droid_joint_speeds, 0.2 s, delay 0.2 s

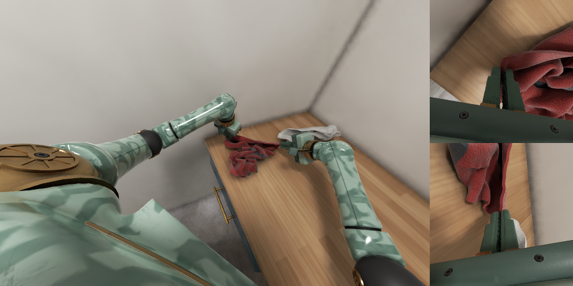R joints 49 1 -31 65 66 -67 -106, 644 25 880, 43 64 -64, 35 53 77, 2. L joints 48 32 -38 89 78 -112 63, 568 257 861, 25 -2 -97, -7 -100 1, 5. Torso joints 322. Base. Head 34 49. Camera 137 44 1355, 55 37 -75, 56 -83 0

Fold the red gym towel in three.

[-0.03, 0.16, 0.01, 0.51, 0.10, -0.59, 0.81, 1.00, 0.10, 0.06, 0.00, 0.22, 0.39, -0.24, -0.11, 0.97, 0.000, 0.000, 0.000, 0.00, 0.00, 0.00]
